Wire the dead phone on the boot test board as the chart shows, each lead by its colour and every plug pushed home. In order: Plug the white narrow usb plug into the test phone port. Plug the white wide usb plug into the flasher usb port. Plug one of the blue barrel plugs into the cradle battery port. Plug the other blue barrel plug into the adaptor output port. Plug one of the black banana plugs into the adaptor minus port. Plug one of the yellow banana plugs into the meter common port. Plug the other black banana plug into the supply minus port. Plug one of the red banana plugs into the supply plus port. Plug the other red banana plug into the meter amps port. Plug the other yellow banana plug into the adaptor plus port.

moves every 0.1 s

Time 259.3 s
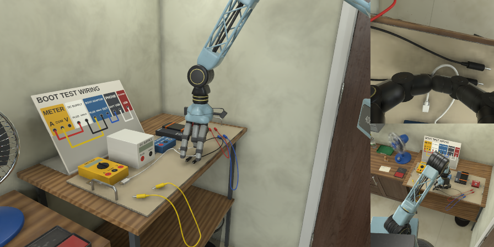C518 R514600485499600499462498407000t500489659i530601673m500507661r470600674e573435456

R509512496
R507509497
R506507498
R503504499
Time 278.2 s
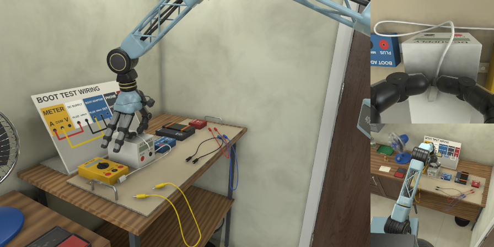C518 R455584472508599512444514418009t500483658i530625657m500515660r470625657e539449432

R503500503503500498500
R502501503503499498500
R502500503
R501499502502500499500
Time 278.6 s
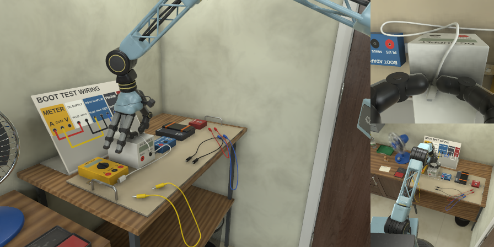C518 R456584474510598515445518419009t500483658i530625657m500515660r470625657e538449431

hold
hold
hold
hold
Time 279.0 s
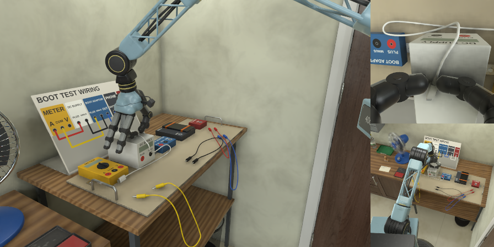C518 R456584474511598516445519419009t500483658i530625657m500515660r470625657e538449430

hold
R501500499500503500500
R502500499500505500500
R501500498500505500500
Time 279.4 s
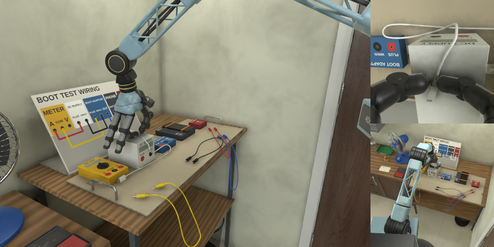C518 R456584473512598516441519422009t500483658i530625657m500515660r470625657e537449430

R501500497500505500500
hold
R500500500500501500500
hold
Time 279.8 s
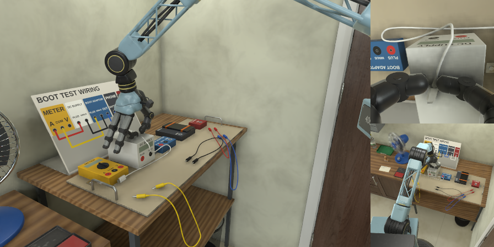C518 R457584473512598515438519424009t500483658i530625657m500515660r470625657e537449429

hold
hold
hold
hold
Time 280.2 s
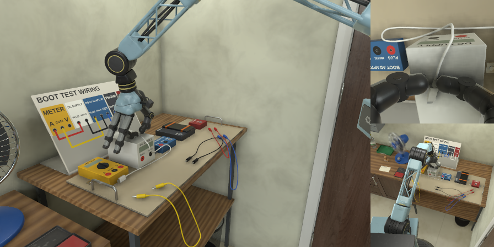C518 R457584473512598515438519424009t500483658i530625657m500515660r470625657e537449429

Rt500503500m500497500
Rt500505500m500495500
Rt500505500
Rt500504500m500495500
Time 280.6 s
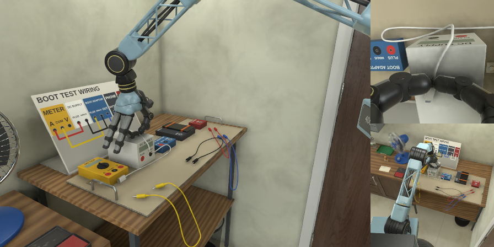C518 R457584473512598515438519424001t500487658i530625657m500511660r470625657e537449429

Rt500504500m500495500
Rt500501499m500497498
Rt500506495i500495505m500489492r500496503
Rt500511492i500493506m500482486r500493506
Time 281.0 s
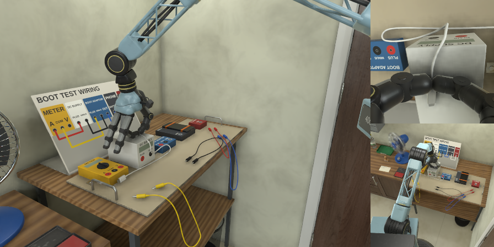C518 R457584473512598515438519424000t500488657i530623659m500509659r470622659e537449429

Rt500512491i500493506m500479485r500493506
Rt500513492i500492506m500478486r500492506
R500497500i500492506r500492506
R500493500i500492506r500492506
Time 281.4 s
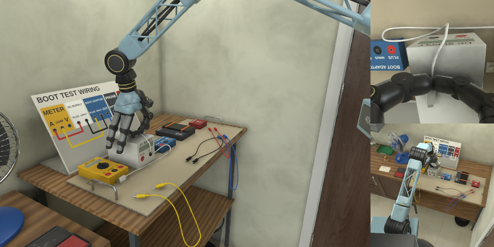C518 R456583473512598515438519424000t500488657i530613666m500508660r470613666e537449429

R500489499t500514491i500492505m500478485r500492505
R500487499i500492505r500492505
R501485500i500493504r500493504
R501484500i500493504r500492504
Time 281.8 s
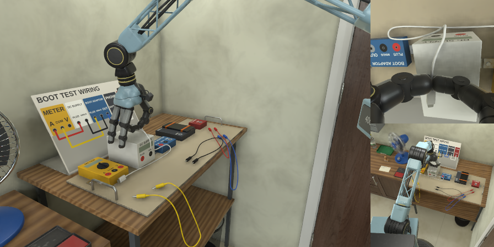C518 R457577473512598515438519424000t500488657i530604672m500508660r470604672e539446428

R500489500
Ri500495502r500494503
Rr500494503
Ri500497501
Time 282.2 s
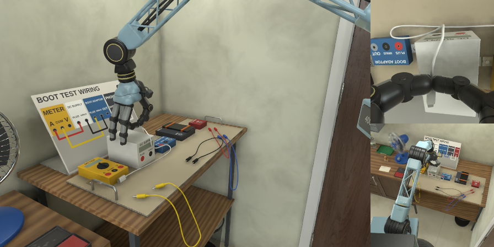C518 R456576473512598515438519424000t500488657i530598675m500508660r470597676e539444428

R503499500i500496502
R515495501498500501500
R530491502496499501500
R544486503494499502500
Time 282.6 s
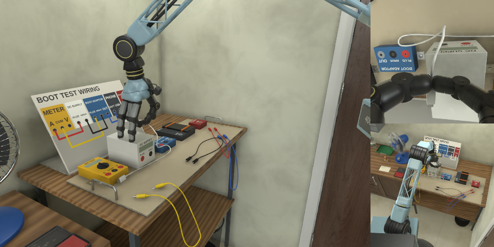C518 R465573473511599512439516423000t500489657i530595677m500508660r470595676e544439430

R553487504493499502500
R557490512492498502500
R558494521491498501500
R553497533491498501500
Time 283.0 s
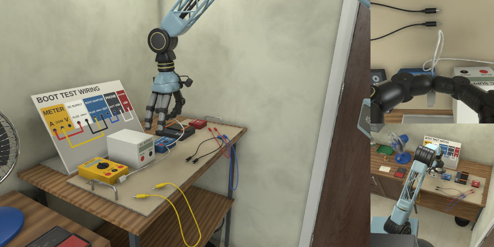C518 R489569479508600501441505420000t500489657i530594677m500508660r470595677e562426438

R546499543491498501500
R542501549491498501500
R540503551491498501500
R536510551492498501500
